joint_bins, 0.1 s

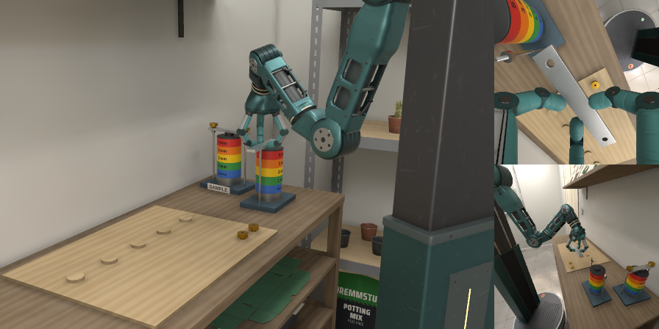R joints -16 12 123 -27 -102 -149, 446 55 213, 0 1 -100, -88 47 0, 30, tips 0 -23 135, 22 13 136, -19 11 136. Torso joints 839. Base. Camera -692 769 509, 83 -49 -25, -50 -86 2

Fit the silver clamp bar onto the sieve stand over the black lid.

138 136 118 134 133 122 27 128 128 128 128 128 128 128 128 128 128 128 128 128
